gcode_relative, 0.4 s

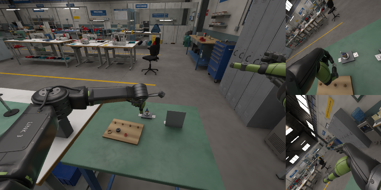R 478 -187 448, 84 55 2, 54 -83 11, 96, tips 15 -12 123, 21 106 124, 4 106 125, -13 107 122, -28 104 102. L 610 162 93, 2 3 -100, -94 -35 -3, 5, tips 18 -32 107, 18 -60 108, 6 -45 65, -10 -42 58, -21 -41 52. Base. Camera 109 21 538, 81 21 -54, 25 -97 0

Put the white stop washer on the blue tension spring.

T1 G91 G1 X0.6 Y-0.5 Z-0.3
T2 G91 G1 X45.1 Y-5.5 Z-8.4 A0.0 B0.2 C0.0 S0.0
